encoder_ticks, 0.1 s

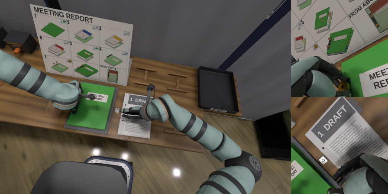R joints 49 64 -47 126 -115 75 -47, 396 -91 110, 1 94 -34, 0 -34 -94, 15, tips 13 26 104, 18 53 105, 3 53 105. L joints 113 40 -124 117 -149 80 -62, 476 135 45, 0 1 -100, -90 -44 0, 16, tips 14 -26 104, 19 -54 105, 3 -55 106. Torso joints 223. Base. Camera 212 -136 679, 43 -5 -90, 12 -99 12
2605,2778,1515,3484,740,2905,1515,15,13,26,104,18,53,105,3,53,105,3328,2504,639,3379,357,2955,1339,16,14,-26,104,19,-54,105,3,-55,106,223,0,0,2048

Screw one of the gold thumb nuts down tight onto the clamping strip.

2604,2778,1515,3483,741,2904,1514,15,13,25,104,19,53,105,3,53,105,3319,2477,665,3340,427,3021,1381,19,13,-24,104,19,-56,105,3,-56,105,223,0,0,2048
